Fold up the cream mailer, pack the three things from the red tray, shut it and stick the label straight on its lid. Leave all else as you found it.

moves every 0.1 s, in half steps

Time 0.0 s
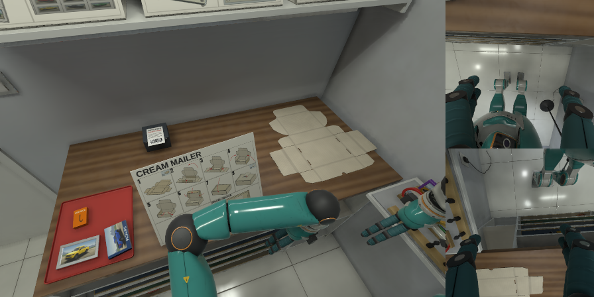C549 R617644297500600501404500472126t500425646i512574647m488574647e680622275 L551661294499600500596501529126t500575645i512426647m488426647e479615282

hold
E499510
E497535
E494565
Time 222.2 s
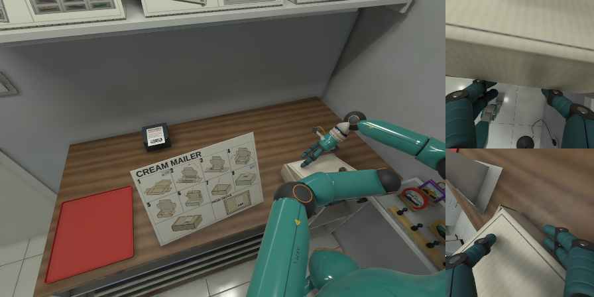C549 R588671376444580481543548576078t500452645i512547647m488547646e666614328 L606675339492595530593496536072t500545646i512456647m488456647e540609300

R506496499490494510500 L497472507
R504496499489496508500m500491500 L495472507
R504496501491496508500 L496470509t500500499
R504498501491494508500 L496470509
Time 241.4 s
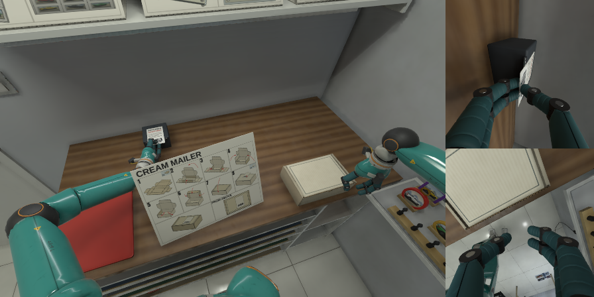C549 R613653333502600498599498488026t500478646i512521646m488521647e635593263 L422672401497530595491405529000t500509645i512495646m488493646e387621291

L503496490
L506494481
L508492473i500504499m500505498
L510490469
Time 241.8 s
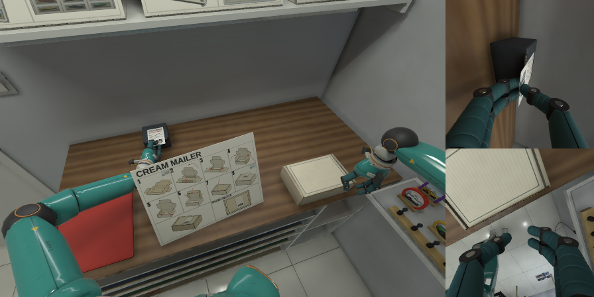C549 R613653333502600498599498488026t500478646i512521646m488521647e635593263 L423671398497530595491405530000t500508645i512494646m488493647e385619290

L507486475
L507490478
L498484477
L493476473
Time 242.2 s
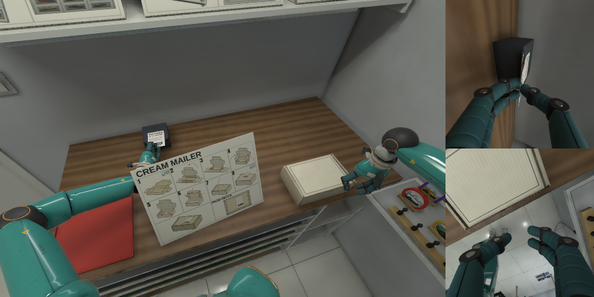C549 R613653333502600498599498488026t500478646i512521646m488521647e635593263 L424669393497530595491405530000t500508645i512494646m488494647e383617287

L488472469
L487472470
L488470472i500505497
L487466475
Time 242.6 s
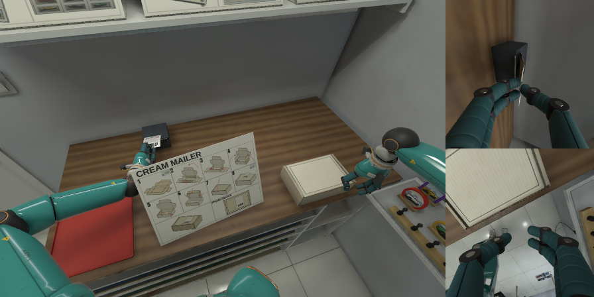C549 R613653333502600498599498488026t500478646i512521646m488521647e635593263 L421662386497530595491405530000t500508645i512495646m488494647e379610282

L482456478
L479446481
L479442483
L480448485
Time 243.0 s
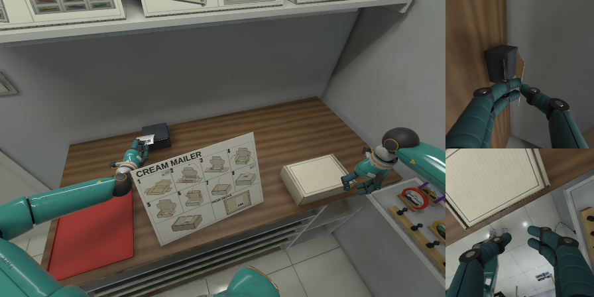C549 R613653333502600498599498488026t500478646i512521646m488521647e635593263 L417651381497530595491405530000t500508645i512495646m488494647e375602275

L487466492
hold
L500500500
hold
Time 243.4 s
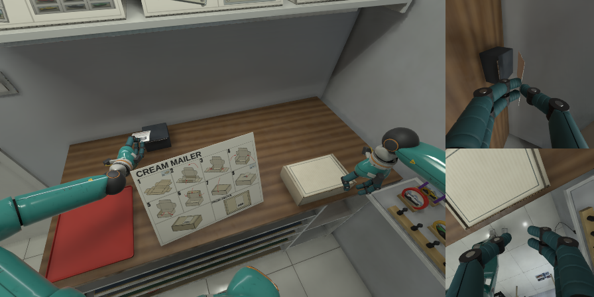C549 R613653333502600498599498488026t500478646i512521646m488521647e635593263 L415647380497530595491405530000t500508645i512495646m488494647e375598272

hold
hold
L500462500
L501424502
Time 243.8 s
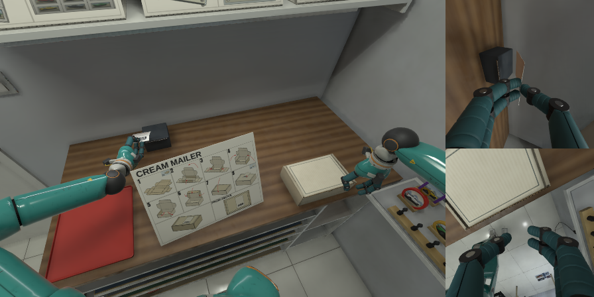C549 R613653333502600498599498488026t500478646i512521646m488521647e635593263 L415644380497530595491405530000t500508645i512495646m488494647e374597272

L500406500
L500410500
L504410502
L510412503
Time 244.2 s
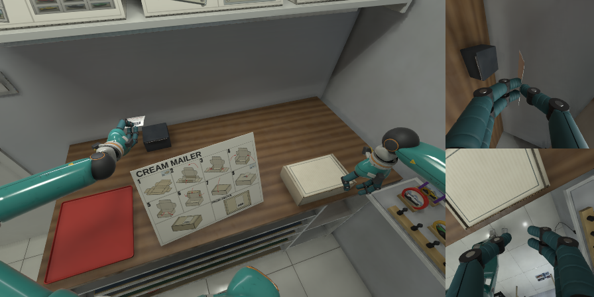C549 R613653333502600498599498488026t500478646i512521646m488521647e635593263 L416624380497530595491405530000t500508645i512495646m488494647e374589267

L514410502
L521414502
L540424501
Re500500500 L560438499500502500500e515492531
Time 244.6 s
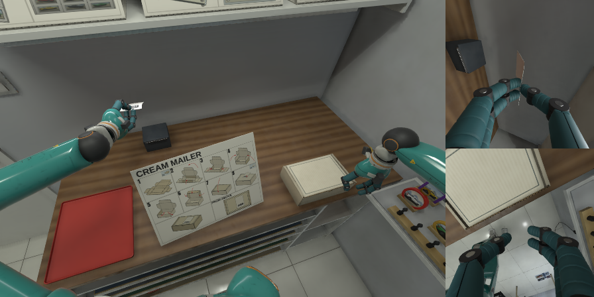C549 R613653333502600498599498488026t500478646i512521646m488521647e635593263 L421606381497530595491405530000t500508645i512495646m488494647e375586268

L577454495
L589464491
L595474489500502500500
L600480486
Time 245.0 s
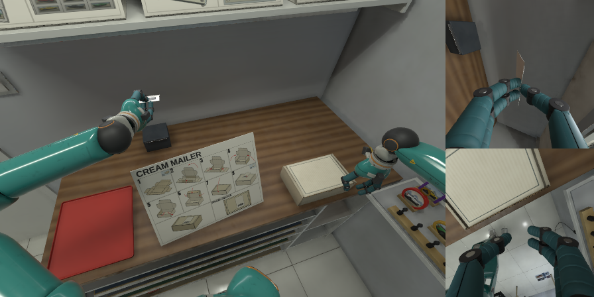C549 R613653333502600498599498488026t500478646i512521646m488521647e635593263 L440598379499530595491405530000t500508645i512495646m488494647e381586279

L601488480
L600492476500502500500
L599496474
L599500474e565494565
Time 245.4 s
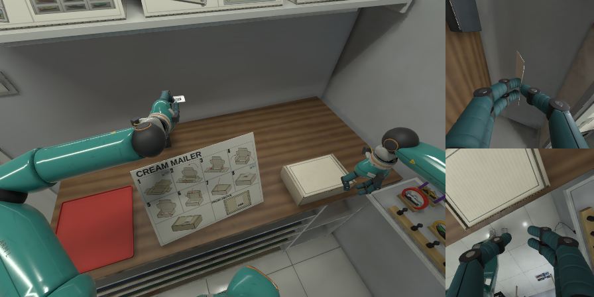C549 R613653333502600498599498488026t500478646i512521646m488521647e635593263 L461596374500530595492405530000t500508645i512495646m488494647e392587295

L601500473500502500500
L603498472
L600500472500502500500
L600498472
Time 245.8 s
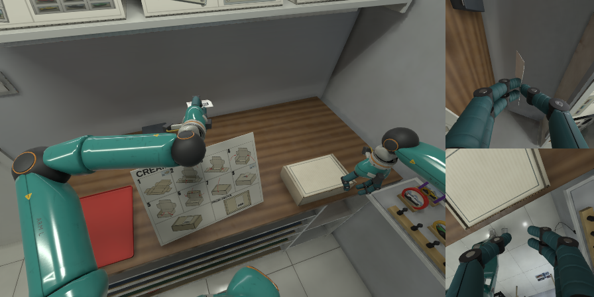C549 R613653333502600498599498488026t500478646i512521646m488521647e635593263 L483595368501530595492405530000t500508645i512495646m488494647e409586308

L600498472500502500500
L600502472
L600508472500502500500
R498500504 L600512472
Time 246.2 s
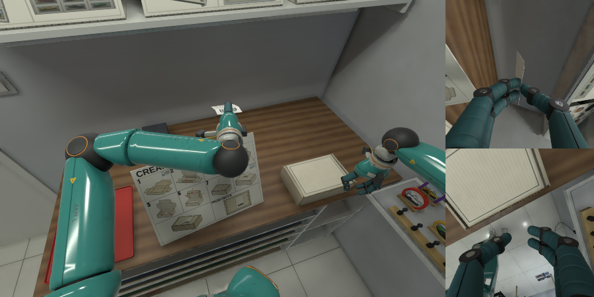C549 R613653333502600498599498488026t500478646i512521646m488521647e635593263 L505596362502530595493405530000t500508645i512495646m488494647e431585316

R485500528500492500500 L597514471500502500500
R471500552500486500500 L597516471
R464500564500484500500 L596516474500502500500
R464500564500482500500 L598518473500504500500
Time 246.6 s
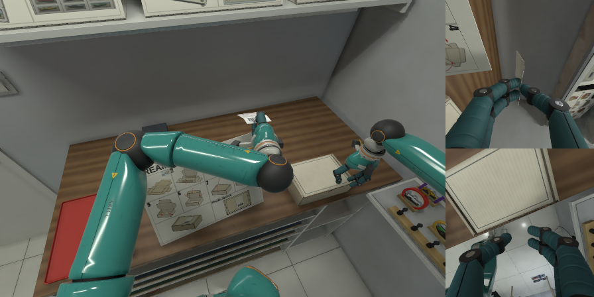C549 R608653342502600498600498496026t500478646i512521646m488521647e630595273 L527599356503530595493405530000t500508645i512495646m488494647e453585318

R464500564502482499500 L593524472
R466500563502482499500 L586536474
R464500564502482499500 L580550478
R464500567502482499500 L577560480500504500500
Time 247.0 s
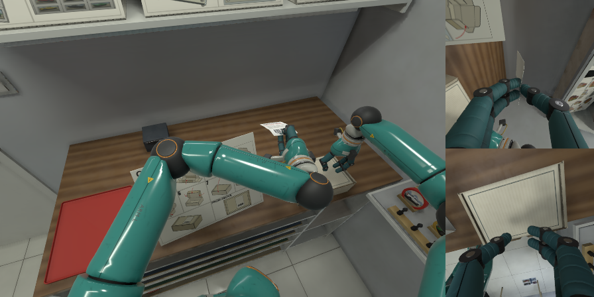C549 R601653356502600498600498510026t500478646i512521646m488521647e618597285 L546607351504530595493405530000t500508645i512495646m488494647e473589315

R465502566502484499500 L575564482
R466500560503484500500 L569564481
R479500537 L553568485
R494500512502496499500 L535574490
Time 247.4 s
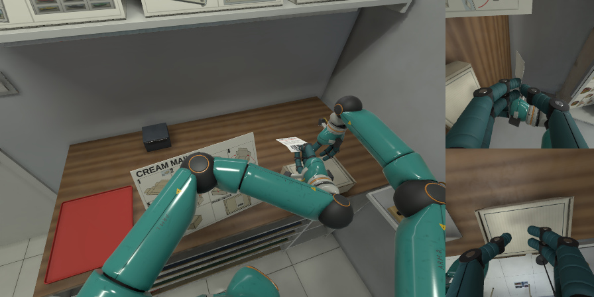C549 R594653368502600498598499520026t500478646i512521646m488521647e604598295 L561621347505530595494405530000t500508645i512495646m488494647e487597311

R501500502 L524576493500502497500
R500500500500500500500 L521578492
L521578492500502500500
R500500500 L520578493
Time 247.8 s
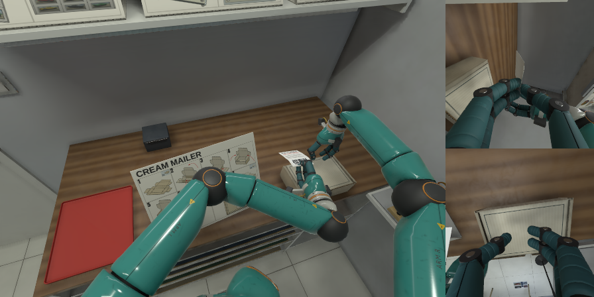C549 R594653368502600499598498521026t500478646i512521646m488521647e603598295 L566638346506530595493405530000t500508645i512495646m488494647e492608308

L520578493500502500500i500505499m500505498
L520572493
L512544496
hold
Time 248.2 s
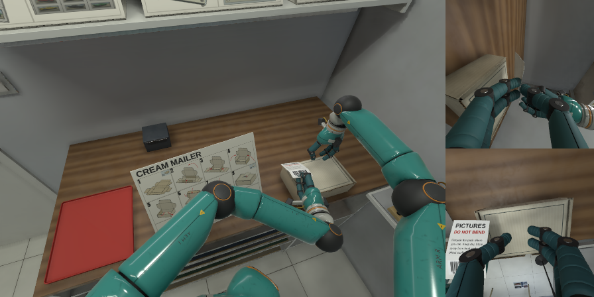C549 R594653368502600499598498521026t500478646i512521646m488521647e604598295 L570652345506529595494405530000t500508645i512495646m488494647e496616305

L500500500
hold
hold
B500497501
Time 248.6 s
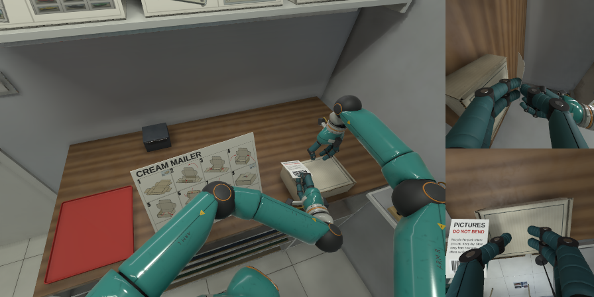C549 R594653368502600499598498521026t500478646i512521646m488521647e604598295 L570652345507530595494405530000t500509645i512495646m488494647e496616305

B501491503
B503484505
B504478506
B504474508
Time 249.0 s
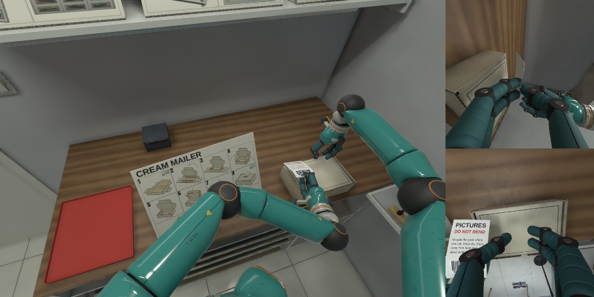C549 R598653370502600499598498522026t500478646i512521646m488521647e609598297 L574652346505530595493405530000t500509645i512495646m488494647e501616305

B504470509
B505467510
B505466511
B505465511
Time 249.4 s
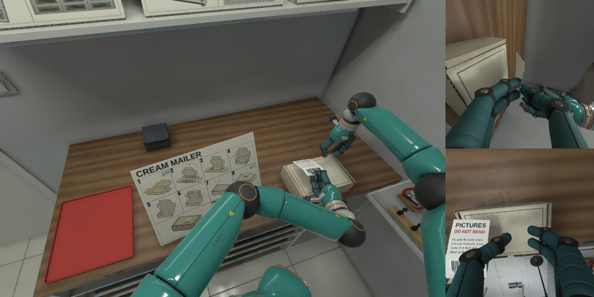C549 R608653373502600499597498525026t500478646i512521646m488521647e621598300 L584652348503530595492405530000t500509645i512495646m488494647e512616305

B505466510
B505468510
B505472509
Lt500496499i500505497m500504498 B504476507
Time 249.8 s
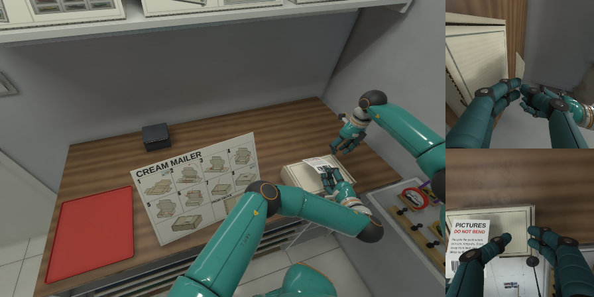C549 R618653376502600499596498528026t500478646i512521646m488521647e632598304 L595652351500530596491405529000t500509645i512495646m488494647e524616305

B503482505
B502488504
B501494502
hold
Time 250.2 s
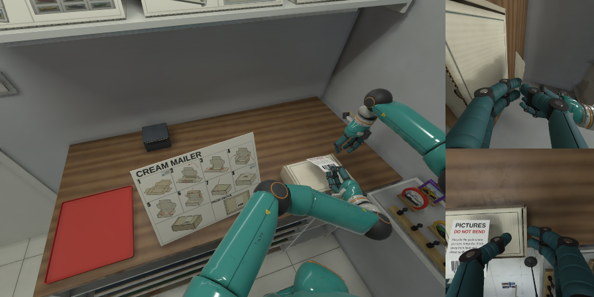C549 R622653378502600499596499529026t500478646i512521646m488521647e637598306 L600652352498530595491405529000t500509646i512495646m488494647e529616306

hold
hold
hold
L502502499
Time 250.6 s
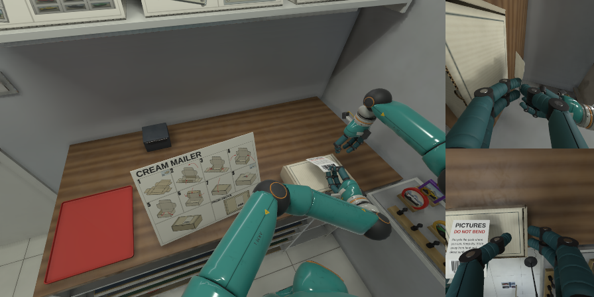C549 R622653378502600499596498529026t500478646i512521646m488521647e637598306 L599652352499530595491405529000t500509646i512495646m488494647e529616306

L503510501500496500500
L504520500499492498500
L504526500499492498500
L504524500501494497500
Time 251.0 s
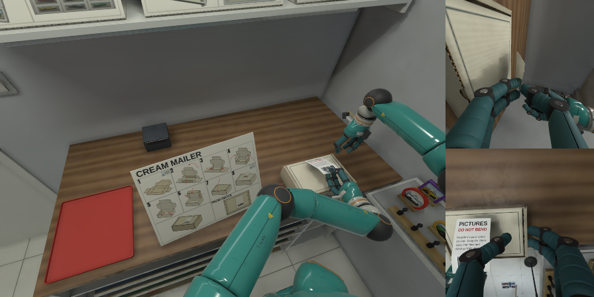C549 R622653378502600499596498529026t500478646i512521646m488521647e637598306 L600656352495530595489405529000t500509646i512495646m488494647e532619303

L503514501502496499500
L502506499500498500500
hold
hold
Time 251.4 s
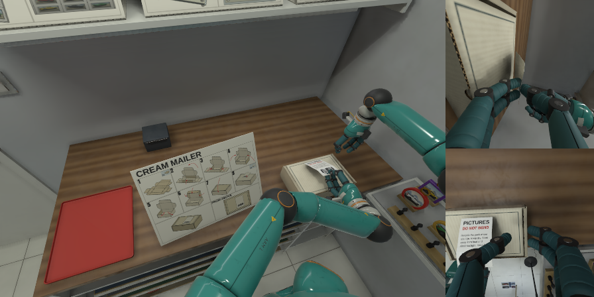C549 R622653378502600499596498529026t500478646i512521646m488521647e637598306 L600658352493530595488405529000t500509646i512495646m488494647e534620302

hold
hold
hold
L497498499
hold
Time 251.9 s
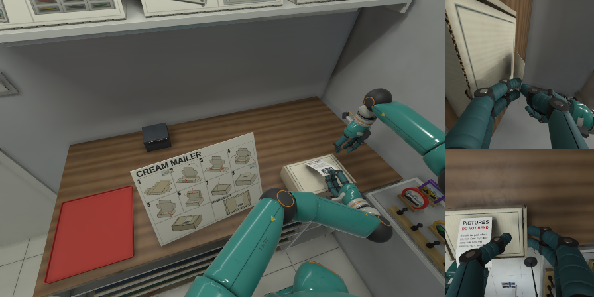C549 R622653378502600499596498529026t500478646i512521646m488521647e637598306 L600658352493530595488405529000t500509646i512495646m488494647e533620302

hold
hold
R465508492 L500508500
R429518486 L500516500
R416522482 L500518500
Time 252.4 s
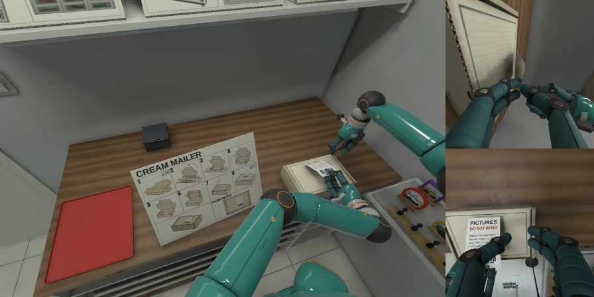C549 R615655376502600499596498529026t500478646i512521646m488521647e637599306 L600659352493530595488405529000t500509646i512495646m488494647e533621302

R418520483 L502514499
R425522483498502501500 L502512496
R435526484 L501512495
R464534491 L501512495
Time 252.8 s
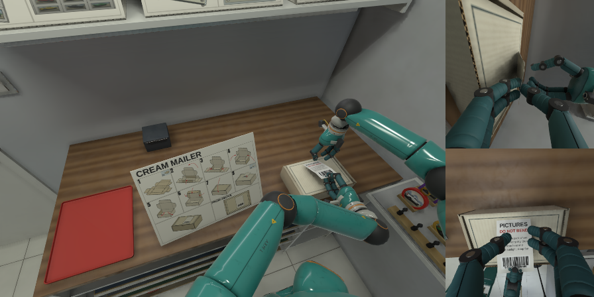C549 R598660373502600498596498528026t500478646i512521646m488521647e632601308 L600662351493530595488405529000t500509646i512495646m488494647e534623301

R488538495 L502512496
R501536497 L502508499
R502530499
R502524499 L498500501497500499500
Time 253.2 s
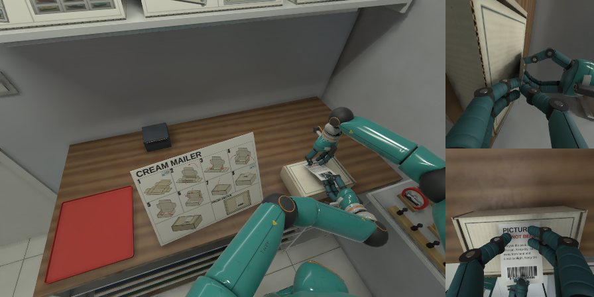C549 R597667372502600498596499528026t500478646i512521646m488521647e632605308 L601664351493530595488405529000t500509646i512495646m488494647e534624301

R500520500 L498500504
R500516500 L498500504496500498500
R500518500 L499500503495500499500
L499500503
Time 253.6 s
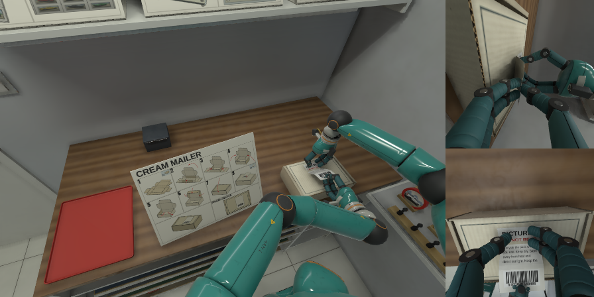C549 R597670372502600499596499528026t500478645i512521646m488521647e632606308 L600664351493533594487406532000t500509646i512495646m488494647e533624301

hold
hold
Rm500501500
hold
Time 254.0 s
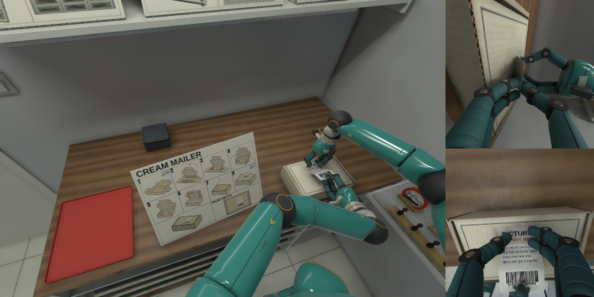C549 R597670372502600499596499528026t500478645i512521646m488521646e632606308 L600664351493533594487406532000t500509646i512495646m488494647e533624301

hold
Ri500500501 L500498504
Rt500499501
Ri500500502 L500498504
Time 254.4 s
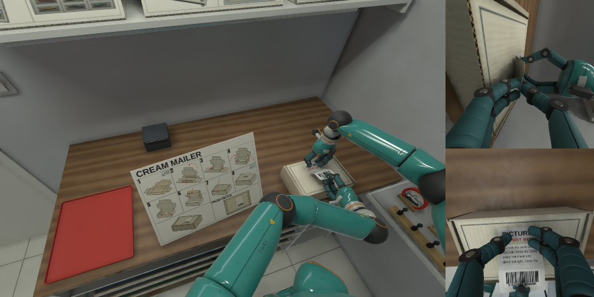C549 R597670372502600499596499528026t500478645i512521646m488521646e633606308 L600664352493533594487406532000t500509646i512495646m488494647e533624301

hold
R503518501t500498501
hold
L500500504499500498500t500498499i500503499m500502499
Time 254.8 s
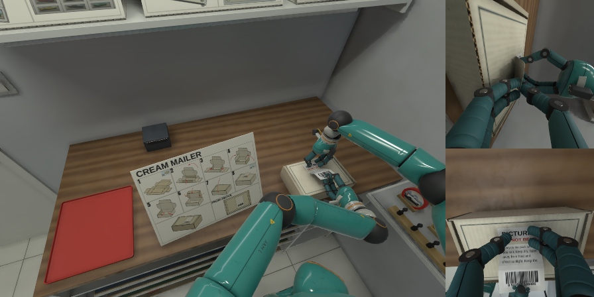C549 R597670372502600500596499528026t500478645i512520646m488521646e633606308 L600664352493533594487406532000t500509646i512495646m488494647e533624302

Ri500502501 L500498504495500499500t500501500i500501500m500500501
R500518500 L500498504492500498500t500502500i500498500m500498500
Ri500502502 L500498504491500496500t500503500i500497500m500497500
L500498504491500496500t500501500i500499500m500499500
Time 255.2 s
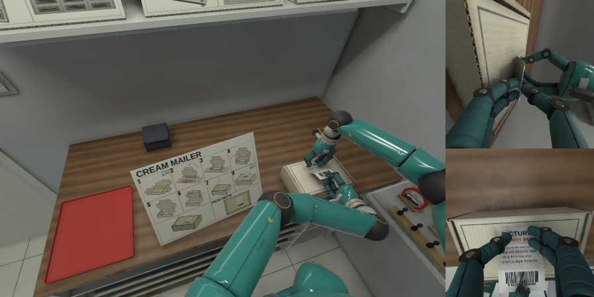C549 R597670372502600499596499528026t500478645i512521646m488521646e633606308 L600663352494538592485408537000t500511646i512494646m488493647e532623303

L500498504488500495500t500501500i500498500m500498500
L500498504488500495500t500507500i500492500m500490500
L499498503486500496500t500509500i500489500m500486500
Ri500503502 L502498499489500497500t500507500m500486500
